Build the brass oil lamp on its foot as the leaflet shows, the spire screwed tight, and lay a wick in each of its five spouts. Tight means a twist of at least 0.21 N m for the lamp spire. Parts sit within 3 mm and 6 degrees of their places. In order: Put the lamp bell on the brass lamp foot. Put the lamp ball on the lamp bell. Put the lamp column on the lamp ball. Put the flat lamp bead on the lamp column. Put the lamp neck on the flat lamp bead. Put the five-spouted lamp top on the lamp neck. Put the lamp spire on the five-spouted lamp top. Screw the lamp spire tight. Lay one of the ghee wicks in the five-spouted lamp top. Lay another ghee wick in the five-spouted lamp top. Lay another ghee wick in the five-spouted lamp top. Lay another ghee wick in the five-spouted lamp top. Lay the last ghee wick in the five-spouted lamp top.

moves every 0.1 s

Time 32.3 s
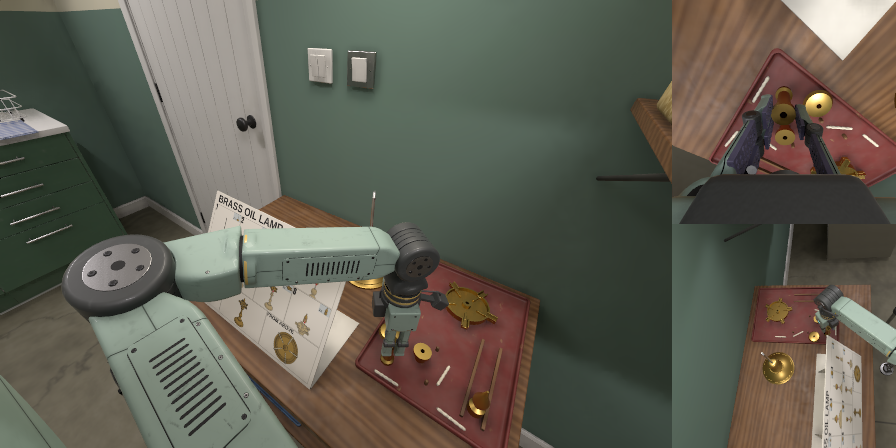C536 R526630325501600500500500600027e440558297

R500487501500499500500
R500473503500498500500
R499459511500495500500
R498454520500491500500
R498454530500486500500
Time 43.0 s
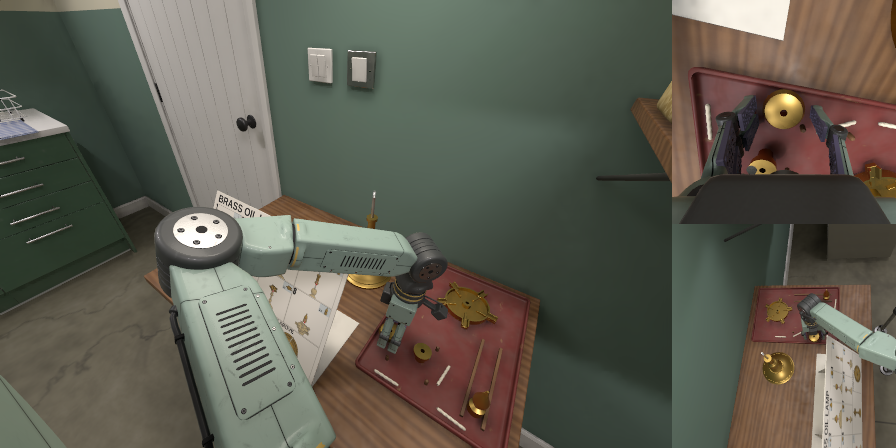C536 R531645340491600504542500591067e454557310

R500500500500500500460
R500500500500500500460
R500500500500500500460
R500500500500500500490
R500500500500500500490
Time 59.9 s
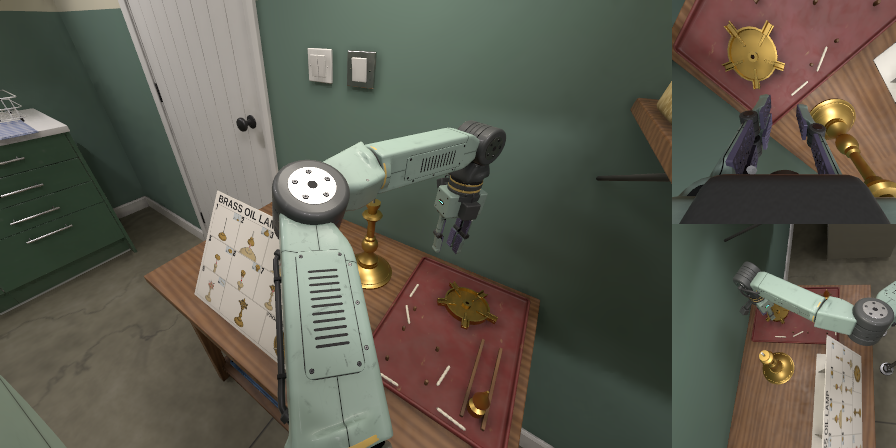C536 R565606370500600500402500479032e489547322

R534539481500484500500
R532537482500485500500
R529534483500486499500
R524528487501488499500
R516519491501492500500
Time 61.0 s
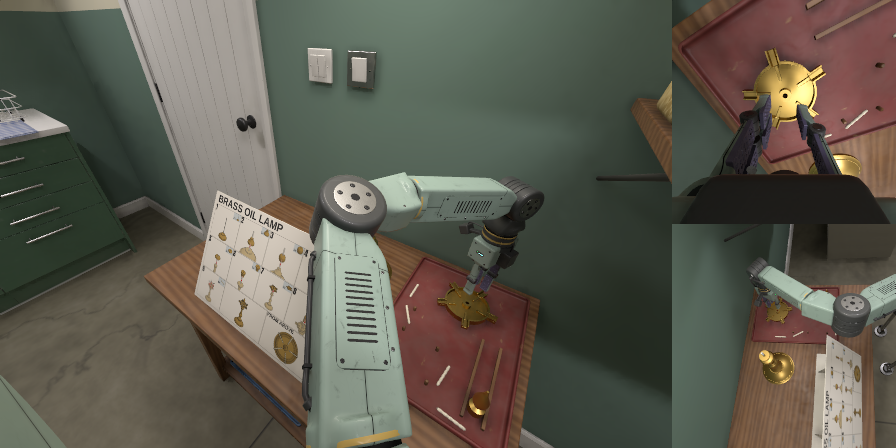C536 R584628360500600501413500451032e501554326

Re501491497
hold
Re501492497
hold
hold
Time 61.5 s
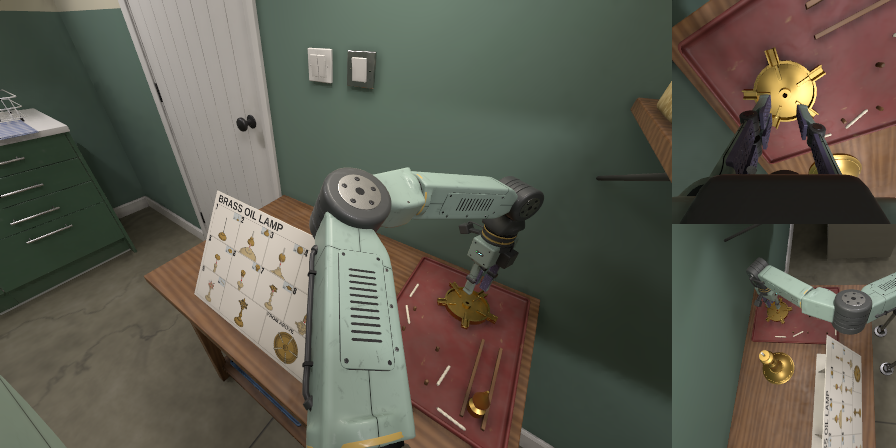C536 R583627360500600501413500451032e502551325

hold
R500508500
R500515500
R500519500
R500517500
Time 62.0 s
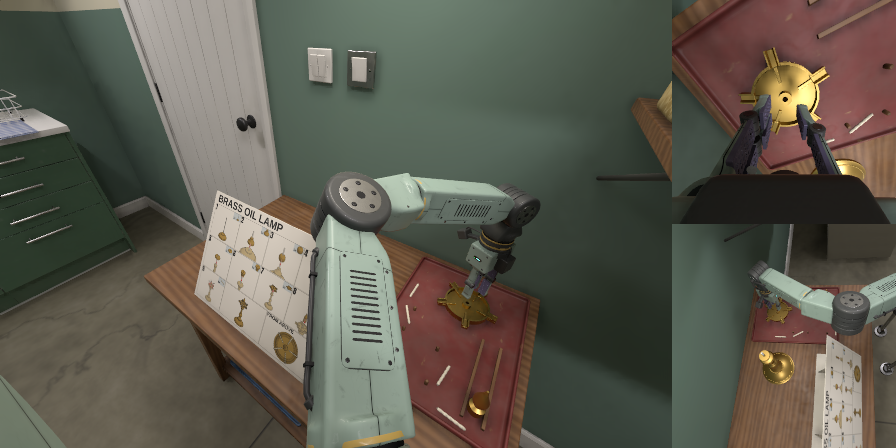C536 R584632360500600500413500451032e502553325

R500512500
R500508500
hold
hold
R500500500
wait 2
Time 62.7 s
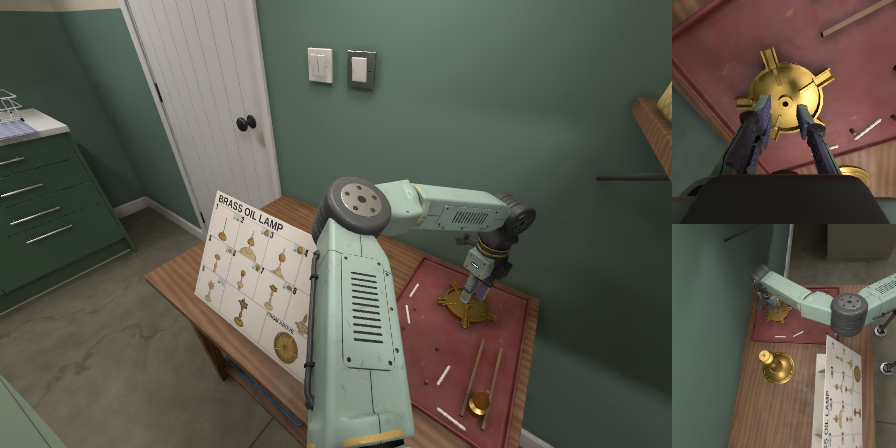C536 R584636360500600501413500451032e502555326

R499510499
R498519499500500499500
R499520499
R500513500
R500506499
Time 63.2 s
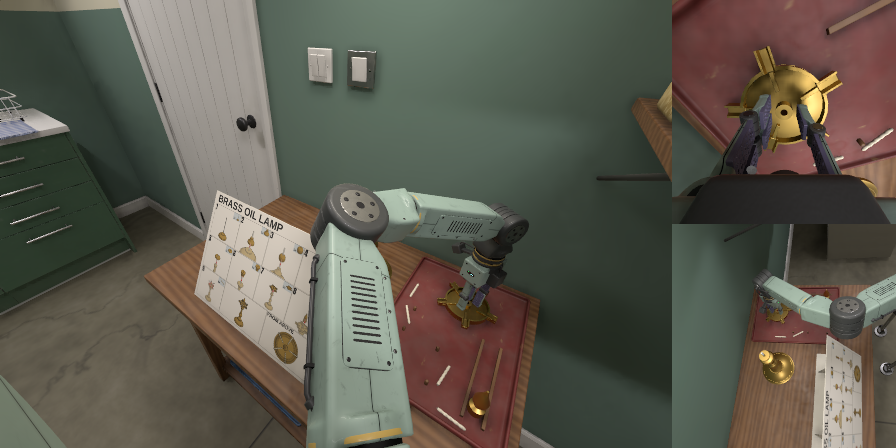C536 R583643360500600500413501451032e502558327

hold
hold
hold
R500500500500500500468
hold
hold
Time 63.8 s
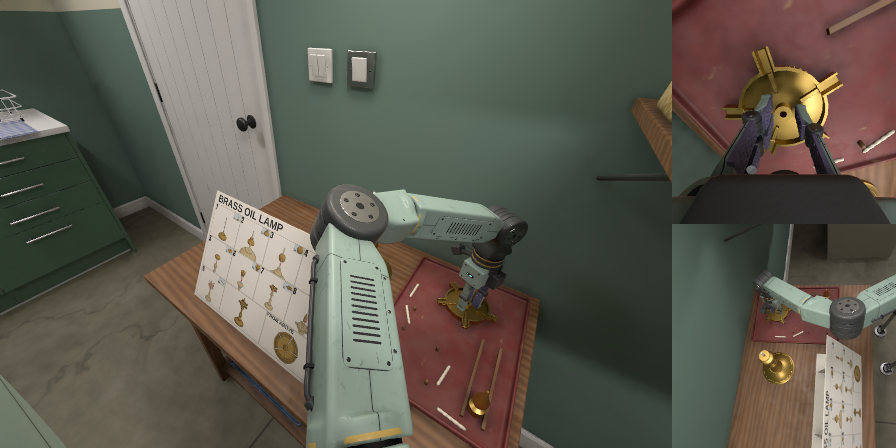C536 R583644359501600501413501451028e502558327

hold
hold
hold
hold
hold
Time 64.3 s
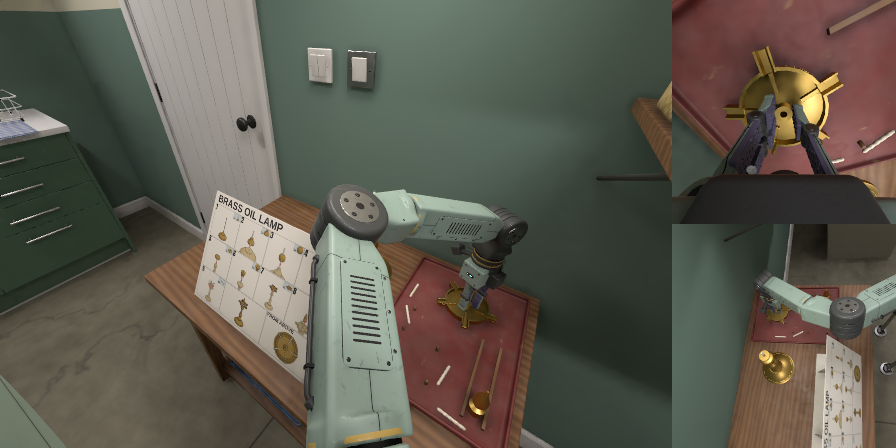C536 R583644359501600501413501451020e502558327

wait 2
R499487501500501500500
R498472502500502500500
R493456505500505500500
R486448508500509500500
R478448512500514500500
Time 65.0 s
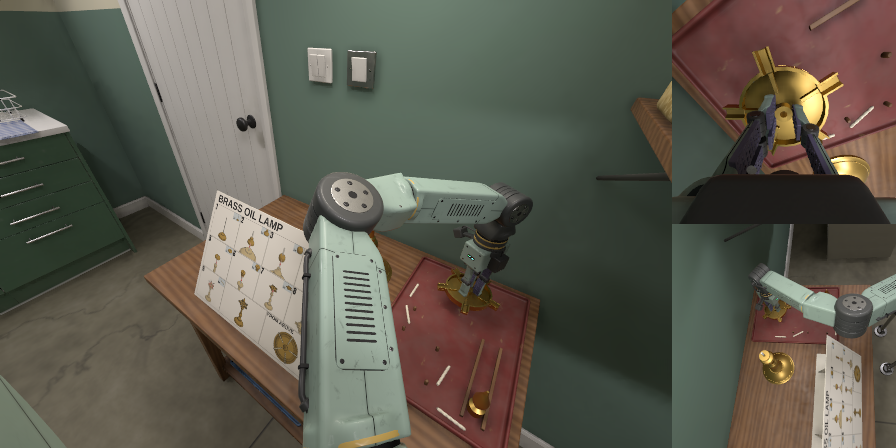C536 R580629361501600501410501457020e498551325

R473452514500518500500e478495496
R470454516500520501500e478500497
R470456517500520501500e482495495
R470456517500520500500e486488493
R470456517500519500500
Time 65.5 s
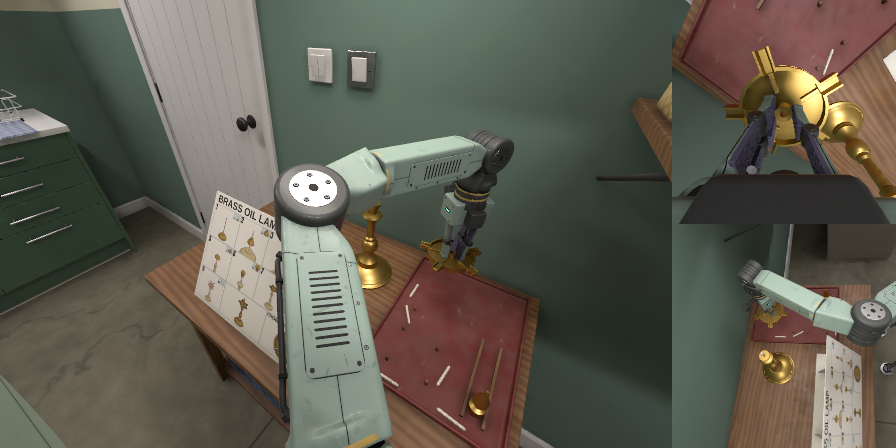C536 R565605369501600500400501491020e488547322

R471455517500519500500
R471456516500520501500
R471457515500520501500
R471458516500519500500
R474460515500517500500
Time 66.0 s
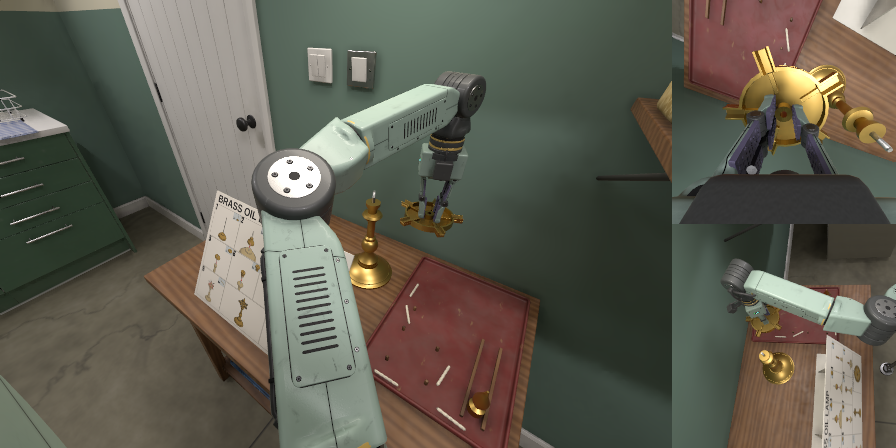C536 R550582378501600500403501526020e484541318

R479468512500514500500
R486477508501510500500
R491487504501506500500
R496493502
hold
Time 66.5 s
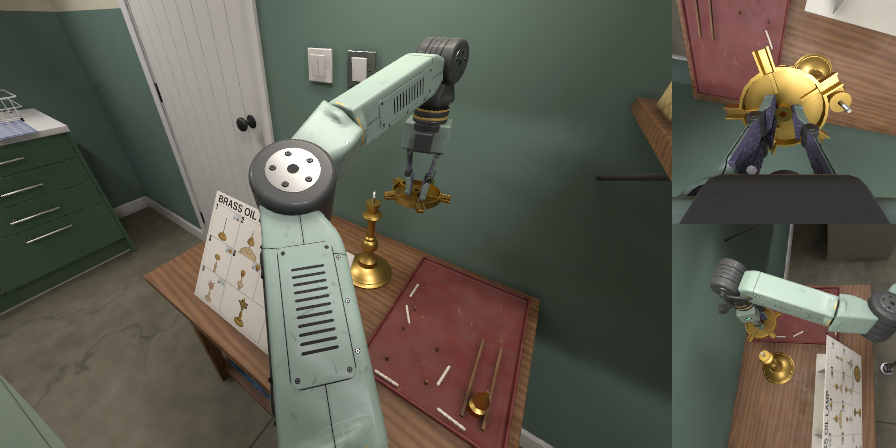C536 R543572382501600500409501541020e485538317

hold
hold
hold
R492499505
R483499510
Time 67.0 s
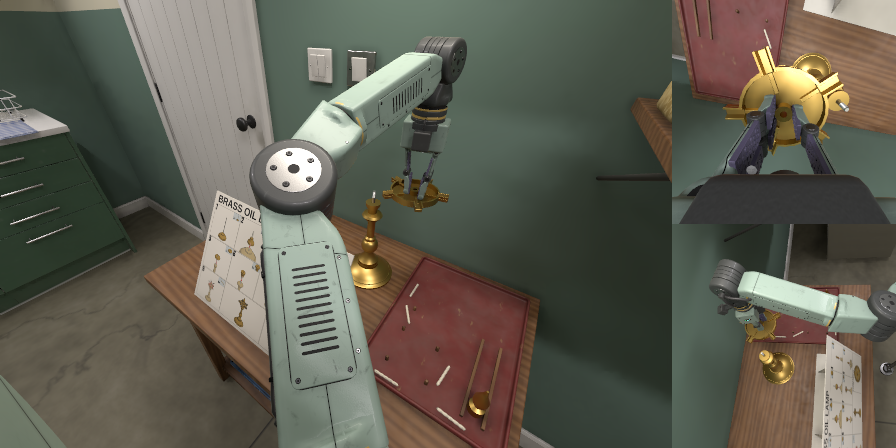C536 R541572383501600500409501541020e485539317

R476500513
R476500512
R476500513
R476499514
R476499514
